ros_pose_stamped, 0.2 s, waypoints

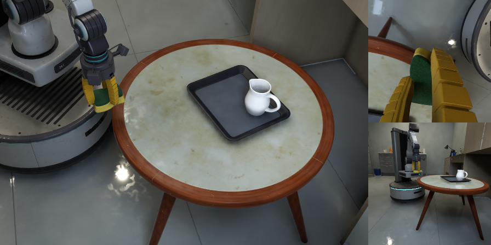R 436 -130 500, 6 -2 -100, -100 7 -6, 52. Camera 1043 -841 1438, -29 59 -75, 88 47 3
pose: {position: {x: 0.4363, y: -0.1305, z: 0.5000}, orientation: {x: -0.681, y: 0.732, z: -0.027, w: 0.014}}
gripper: {position: 0.0519}

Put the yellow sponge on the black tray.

pose: {position: {x: 0.5225, y: -0.0471, z: 0.4971}, orientation: {x: -0.714, y: 0.698, z: -0.048, w: 0.038}}
gripper: {position: 0.0478}
